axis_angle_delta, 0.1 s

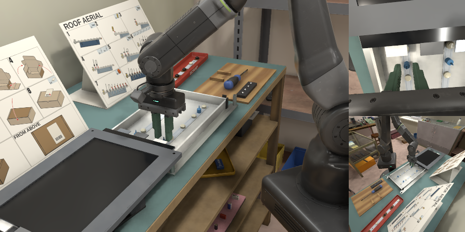R 317 331 40, 0 0 -100, 77 63 0, 22. Base. Camera -507 599 549, 83 -30 -47, -36 -93 -4

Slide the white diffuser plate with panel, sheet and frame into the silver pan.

position: -0.1 0.2 2.9
base: 0.0 0.0 0.0
